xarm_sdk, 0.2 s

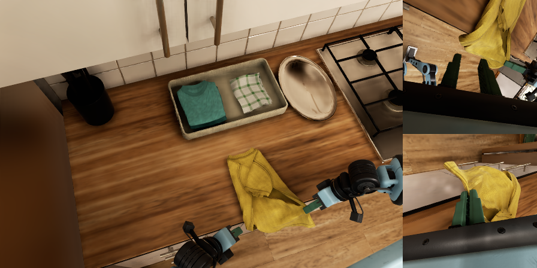R 470 -65 962, -9 52 -85, -14 84 53, 2. L 460 189 992, 20 -64 -74, 23 -71 67, 30. Base. Camera 377 318 1944, 40 -13 -91, -29 -96 1
right.set_servo_cartesian([469.6, -65.3, 962.4, 148.0, -0.2, -170.2])
right.set_gripper_position(18)
left.set_servo_cartesian([460.3, 188.5, 992.1, 138.1, 0.3, 17.9])
left.set_gripper_position(228)
base.move(0.0, 0.0, 0.0)

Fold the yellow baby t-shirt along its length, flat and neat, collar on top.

right.set_servo_cartesian([475.2, -60.7, 962.4, 147.9, -0.2, -170.0])
right.set_gripper_position(16)
left.set_servo_cartesian([465.9, 193.1, 991.1, 138.1, 0.3, 17.9])
base.move(-4.8, -3.8, 0.0)
